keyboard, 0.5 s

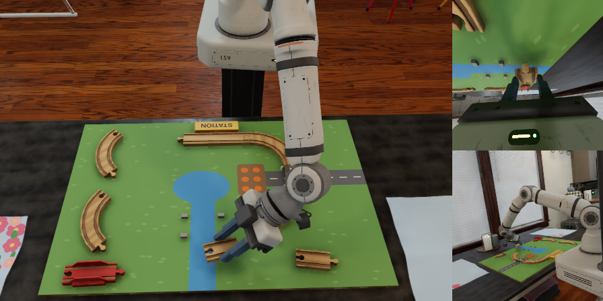R -3 773 450, -69 70 -18, 25 0 -97, 37. Camera 828, 0 74 68, 100 0 0

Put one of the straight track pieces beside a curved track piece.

> d32 r1 w59 e10 x9
